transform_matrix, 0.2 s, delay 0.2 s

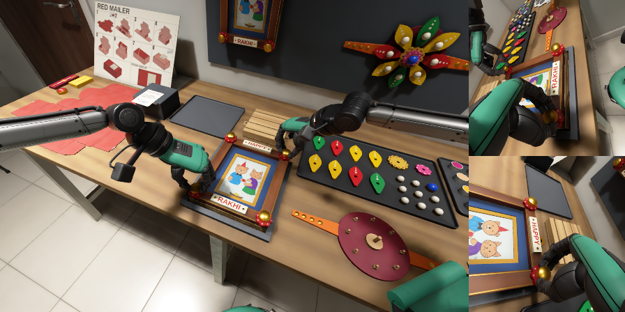R 477 -325 60, 0 0 -100, 97 26 0, 17, tips 15 29 124, 24 60 125, 7 63 125, -10 43 56, -22 42 51. L 433 -48 59, 0 0 -100, 25 97 0, 17, tips 15 -30 124, 24 -62 126, 6 -63 125, -10 -43 56, -22 -42 51. Base. Head -19 39. Camera 145 -28 473, 63 -26 -73, -33 -94 5
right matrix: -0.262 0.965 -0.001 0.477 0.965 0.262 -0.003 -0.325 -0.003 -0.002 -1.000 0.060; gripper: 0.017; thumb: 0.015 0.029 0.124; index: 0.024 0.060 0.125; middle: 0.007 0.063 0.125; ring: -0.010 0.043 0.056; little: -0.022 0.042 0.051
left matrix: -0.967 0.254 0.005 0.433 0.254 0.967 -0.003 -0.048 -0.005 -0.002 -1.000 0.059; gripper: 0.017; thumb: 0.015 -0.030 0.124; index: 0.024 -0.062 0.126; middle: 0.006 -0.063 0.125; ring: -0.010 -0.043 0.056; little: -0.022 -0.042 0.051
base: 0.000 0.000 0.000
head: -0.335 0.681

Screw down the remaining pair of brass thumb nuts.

right matrix: 0.518 0.855 0.003 0.477 0.855 -0.518 -0.004 -0.326 -0.002 0.005 -1.000 0.060; gripper: 0.002; thumb: 0.017 0.055 0.114; index: 0.022 0.047 0.120; middle: 0.006 0.048 0.118; ring: -0.010 0.044 0.055
left matrix: -0.481 0.877 0.001 0.432 0.877 0.481 -0.002 -0.046 -0.002 0.000 -1.000 0.060; gripper: 0.002; thumb: 0.018 -0.056 0.114; index: 0.021 -0.047 0.120; middle: 0.006 -0.050 0.120; ring: -0.011 -0.043 0.056
